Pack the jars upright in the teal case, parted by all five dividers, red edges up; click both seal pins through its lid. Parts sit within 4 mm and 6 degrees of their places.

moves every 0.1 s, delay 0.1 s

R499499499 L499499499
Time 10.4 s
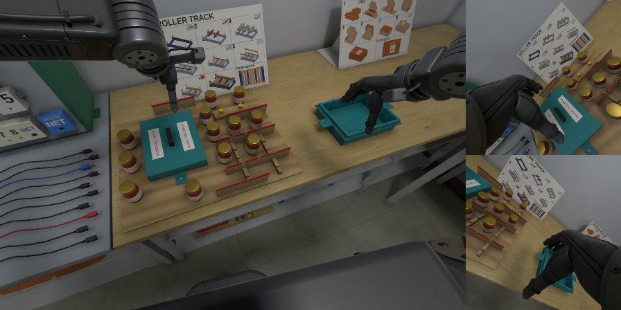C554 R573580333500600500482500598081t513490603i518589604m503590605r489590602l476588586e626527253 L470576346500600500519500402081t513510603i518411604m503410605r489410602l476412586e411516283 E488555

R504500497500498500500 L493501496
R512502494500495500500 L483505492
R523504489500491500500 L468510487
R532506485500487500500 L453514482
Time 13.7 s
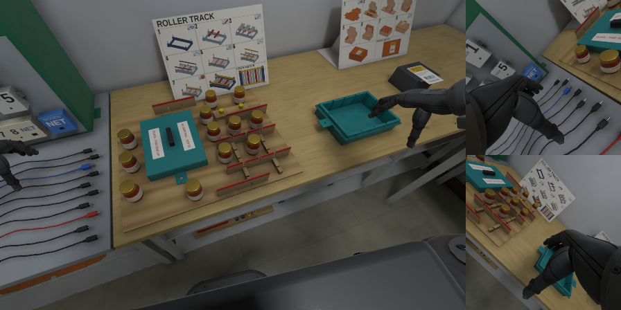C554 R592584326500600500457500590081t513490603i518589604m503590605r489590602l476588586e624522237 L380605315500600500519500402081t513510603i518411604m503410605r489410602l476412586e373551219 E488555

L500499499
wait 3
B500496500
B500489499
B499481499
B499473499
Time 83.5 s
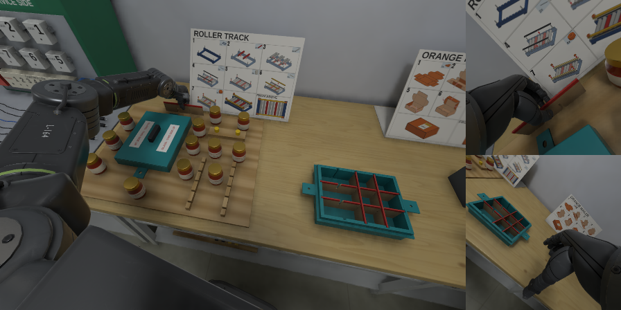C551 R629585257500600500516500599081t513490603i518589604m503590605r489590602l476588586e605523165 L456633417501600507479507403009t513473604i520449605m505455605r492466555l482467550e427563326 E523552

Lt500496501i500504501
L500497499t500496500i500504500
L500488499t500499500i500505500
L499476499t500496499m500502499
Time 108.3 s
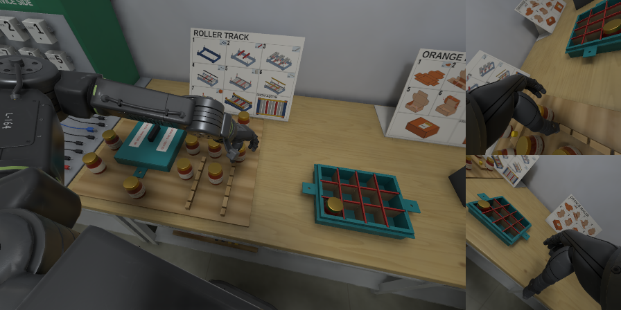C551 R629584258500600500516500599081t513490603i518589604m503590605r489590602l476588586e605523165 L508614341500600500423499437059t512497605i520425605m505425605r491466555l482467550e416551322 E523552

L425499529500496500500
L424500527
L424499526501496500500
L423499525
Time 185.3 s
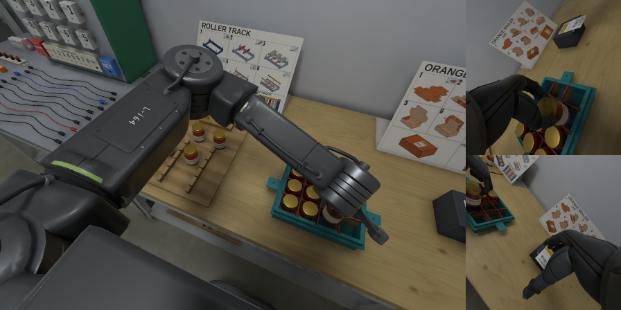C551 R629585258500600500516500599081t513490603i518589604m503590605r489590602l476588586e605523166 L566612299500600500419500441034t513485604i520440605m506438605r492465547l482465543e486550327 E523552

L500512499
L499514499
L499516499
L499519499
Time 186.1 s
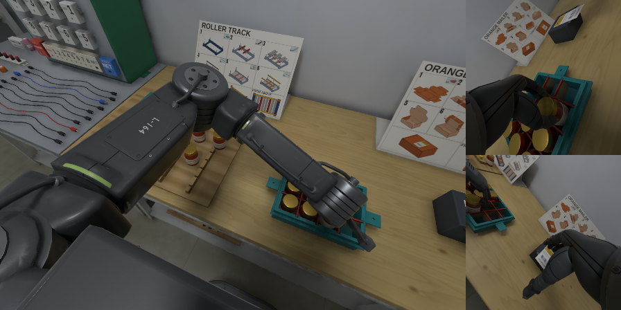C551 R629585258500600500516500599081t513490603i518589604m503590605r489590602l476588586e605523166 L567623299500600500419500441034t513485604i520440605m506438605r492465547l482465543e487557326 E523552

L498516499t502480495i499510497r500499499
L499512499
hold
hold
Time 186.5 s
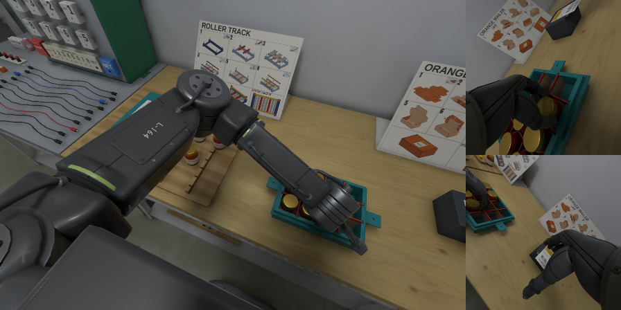C551 R629585258500600500516500599081t513490603i518589604m503590605r489590602l476588586e605523166 L567629298500600500419500441034t513485604i520440605m506438605r492464547l482465543e488560325 E523552

hold
hold
L498500500500499500500t501485497i499508499m499508498
Lt500495499i500503499m500503499
Lt500501500i500499500m500499500
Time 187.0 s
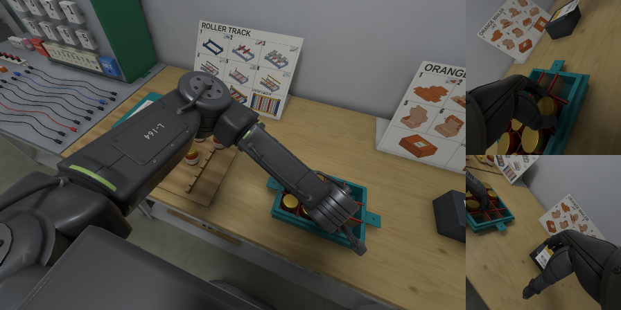C551 R629585258500600500516500599081t513490603i518589604m503590605r489590602l476588586e605523166 L567629298500600500419500441034t514485604i520440605m506438605r492464547l482465543e488560325 E523552

L499497500t500501500i500499500
L499487500t500501500i500498500m500498500
L498474501t500502500i500497500m500497500
L493462510500498500500t500505500i500494500m500494500r500501501l500500501
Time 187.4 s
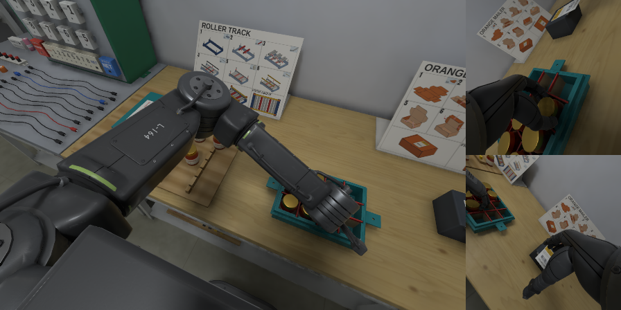C551 R629585258500600500516500599081t513490603i518589604m503590605r489590602l476588586e605523166 L567629299500600500420500441038t514488604i520438605m506437605r492464547l482465543e488560325 E523552

L485457522500497500500t499510500i500489500m500489500e478470511
L475465539500494500500t499508500i500490500r500502505l500502504e465473515
L467477553500493500500t499505500r500501504l501503504e456479514
L462489563500491500500i499497500r500501503l501502505e448488514
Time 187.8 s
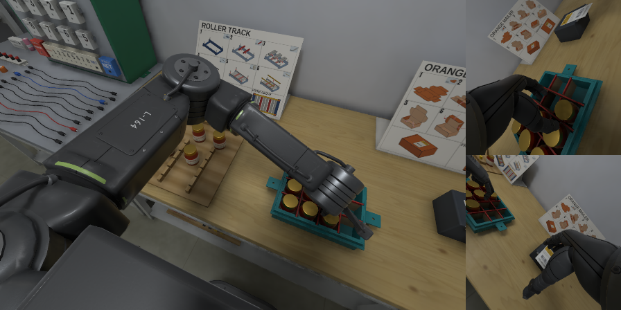C551 R629585258500600500516500599081t513490603i518589604m503590605r489590602l476588586e605523166 L564617304500600500421500438055t513496605i521428605m506427605r492465548l481465544e482553328 E523552

L459496567500491500500r500501504e446492511
L458498569500491500500r500501504e447495508
L458500569500491500500t500499500l500500501e449496505
L458499569501490500500l500500501e455495502
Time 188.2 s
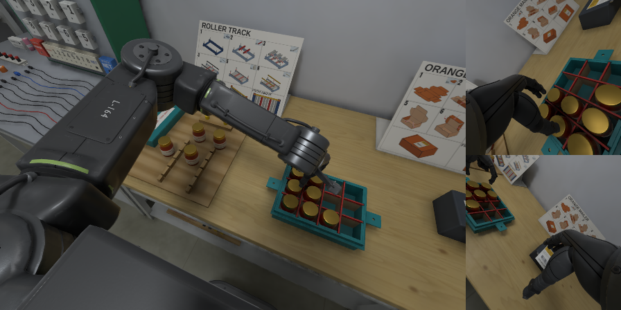C551 R629585258500600500516500599081t513490603i518589604m503590605r489590602l476588586e605523166 L553615324500600500427500431059t513497604i520425605m506425605r492467554l482468549e466549332 E523552

L458500569501490500500
L458499569501490500500
L458499569500490500500
L458499569500490500500e470498497
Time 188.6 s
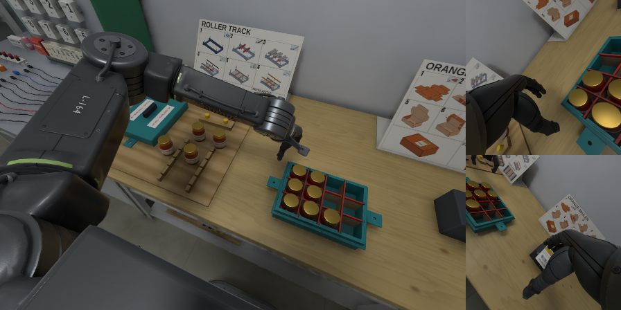C551 R629584258500600500516500599081t513490603i518589604m503590605r489590602l476588586e605523165 L541614345500600500434500424059t513496604i520425605m506425605r492467555l482468550e453547333 E523552

L458500569500490500500e476499497
L458500569501491500500e480500497
L457500569501491500500e486502498
L457499569501491500500e489503498
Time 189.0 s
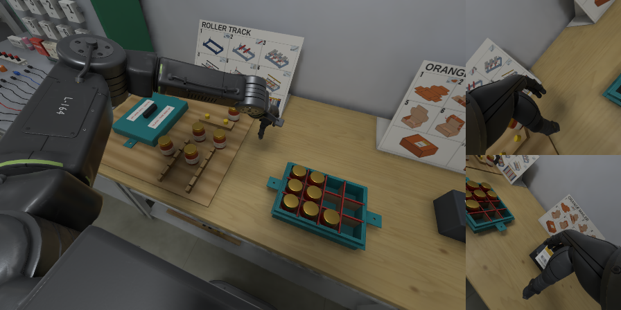C551 R629585258500600500516500599081t513490603i518589604m503590605r489590602l476588586e605523165 L529615366500600499442499418059t513496604i520425605m506425605r492467555l482468550e444548332 E523552

L458499569501490500500e496503499
L458499569501490500500
L459501568501490500500
L462506562501491500500
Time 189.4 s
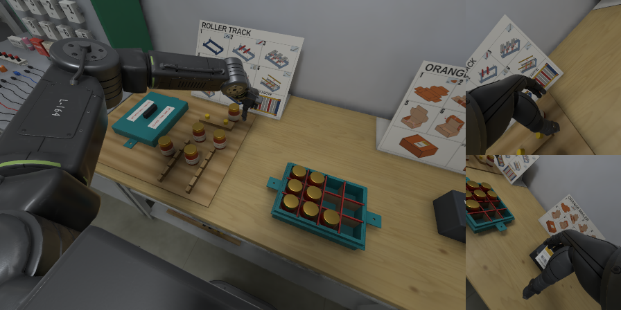C551 R629585258500600500516500599081t513490603i518589604m503590605r489590602l476588586e605523165 L517615388500600499451499413059t513496604i520425605m506425605r492467555l482468550e442549332 E523552

L467512553501492500500
L477518536
L486519521
L494516509
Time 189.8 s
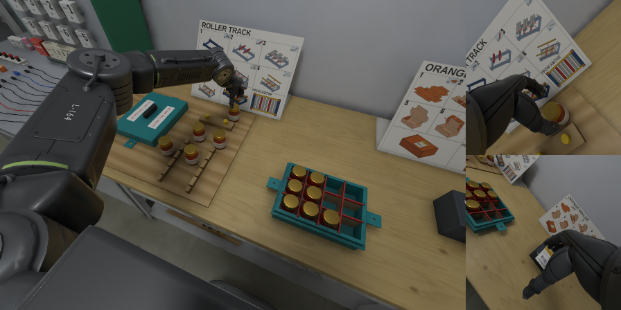C551 R629585257500600500516500599081t513490603i518589604m503590605r489590602l476588586e605523165 L507618405500600499458499409059t513496604i520425605m506425605r492467555l482468550e446553332 E523552

hold
hold
hold
hold
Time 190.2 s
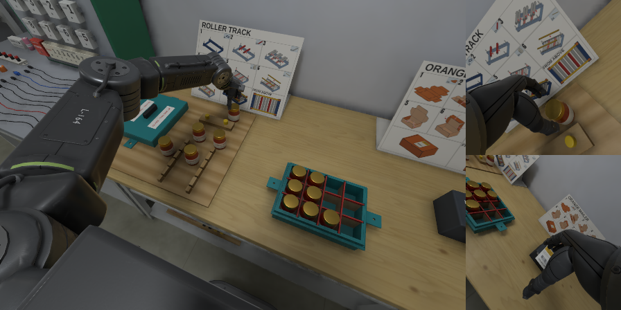C551 R629585257500600500516500599081t513490603i518589604m503590605r489590602l476588586e605523165 L505622408500600500459500409059t513496604i520425605m506425605r492467555l482468550e448556332 E523552

hold
hold
hold
L500499498
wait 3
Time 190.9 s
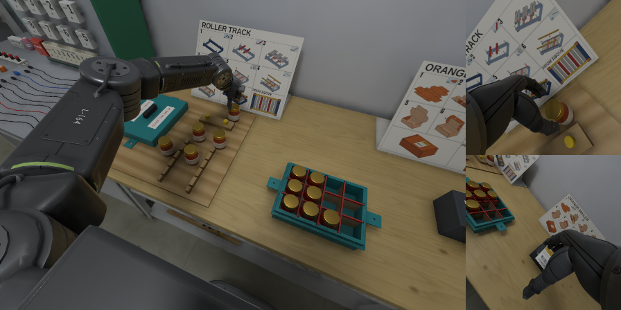C551 R629585257500600500516500599081t513490603i518589604m503590605r489590602l476588586e605523165 L506622408500600500459500409059t513496604i520425605m506425605r492467555l482468550e448556332 E523552

L500503499t500497500i500503500m500503500
L500508498t500495500i500505500m500505500
L500512498t500495500i500505500
L500514499t500495500i500505500m500505500
L500512499t500495500i500505500m500505500
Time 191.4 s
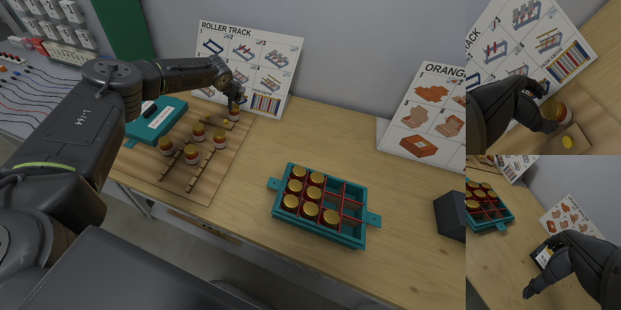C551 R629585257500600500516500599081t513490603i518589604m503590605r489590602l476588586e605523165 L506624407500600500459500409051t513493604i520429605m506429605r492467555l482468550e448557332 E523552

L500510499500500499500i500505500m500505500
Lt500496500i500505500m500505500
L499503499t500496500i500505500m500505500
Lt500496500i500505500m500505500
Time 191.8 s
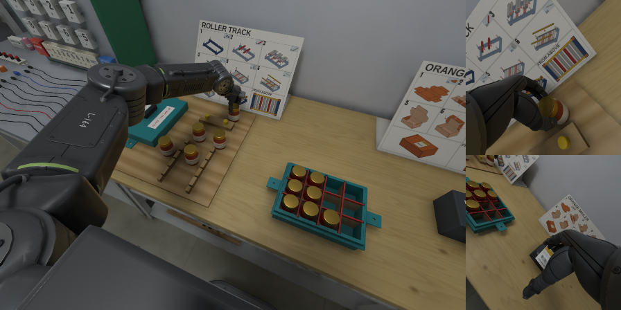C551 R629585257500600500516500599081t513490603i518589604m503590605r489590602l476588586e605523165 L506627407500600500459500409040t513488604i520435605m506435605r492467555l482468550e449560332 E523552

Lt500496500i500505500m500501500
Lt500495499i500501499m500502499
Lt501487498i500504499m500505498r500499498l500499498
Lt501479495i499508498m499509497r500500497l501500498
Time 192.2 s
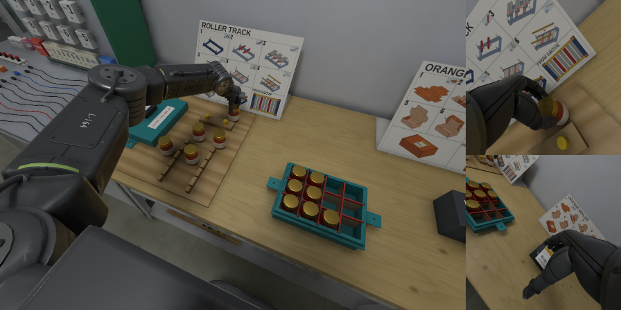C551 R629585257500600500516500599081t513490603i518589604m503590605r489590602l476588586e605523165 L506628407501600500459500409036t513486604i520438605m506437605r492467555l482467550e449560332 E523552

L499498500t501479495i499509498m499510497
L499489499t501479495i499511498m499511497r500500498l501500498e500490501
L499476499r500500498e497485502
L499459499r500500498l500500498e493478502
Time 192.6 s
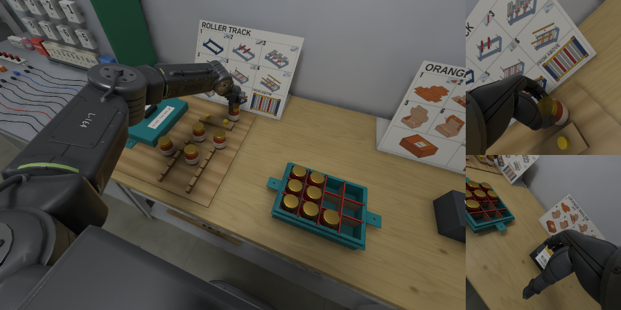C551 R629585257500600500516500599081t513490603i518589604m503590605r489590602l476588586e605523165 L506627407500600500459500409034t513484604i520439605m505438605r492466552l483467547e449560332 E523552

L500447496i499510498r500500498l500500498e489473501
L508443486500503500500
L516447474500506500500r500500498l500499498
L527463459500509500500
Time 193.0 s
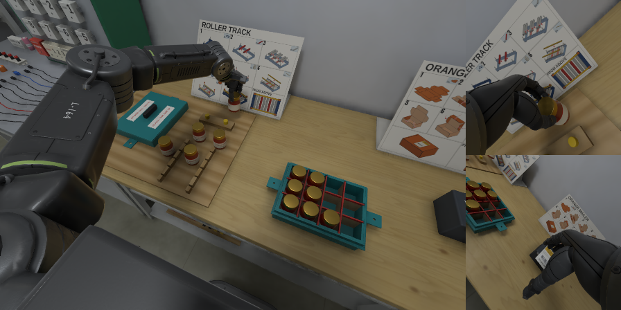C551 R629585257500600500516500599081t513490603i518589604m503590605r489590602l476588586e605523165 L507612406501600500458500409033t513485604i520439605m505438605r492467550l482467545e446551332 E523552

L535478449500512500500
L540490441499514500500r500499499l500499499e497487499
L542496438499515500500
L542498437499515500500
